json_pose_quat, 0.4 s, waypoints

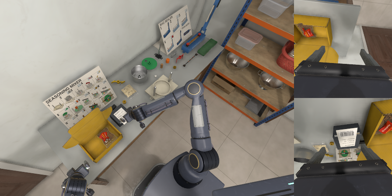R 563 -160 150, 52 -2 -86, 4 100 0, 110. L 495 271 220, 50 0 -87, 0 100 0, 110. Base. Camera 196 99 1151, 31 -38 -87, -73 -68 4
{"right": {"position": [0.563, -0.160, 0.150], "rotation": [0.268, 0.018, 0.963, -0.004], "gripper": 0.110}, "left": {"position": [0.495, 0.271, 0.220], "rotation": [0.256, -0.001, 0.967, 0.001], "gripper": 0.110}, "base": [0.000, 0.000, 0.000]}

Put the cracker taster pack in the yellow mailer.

{"right": {"position": [0.615, -0.259, 0.144], "rotation": [0.290, 0.028, 0.957, -0.007]}, "left": {"position": [0.495, 0.271, 0.219]}}
